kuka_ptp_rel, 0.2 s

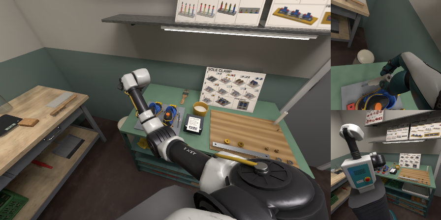R joints 49 -5 69 -2 -81 -2, 667 -180 217, 0 0 -100, 100 8 0, 11, tips 14 33 124, 23 57 125, 6 61 125, -10 43 56, -22 42 51. Torso joints 455. Base. Head -30 45. Camera 64 -43 710, 61 -35 -71, -50 -87 0

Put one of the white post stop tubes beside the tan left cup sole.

PTP_REL {A1 -0.36, A2 -0.03, A3 0.13, A4 -0.04, A5 0.23, A6 -0.01}
GRIP(0.1)
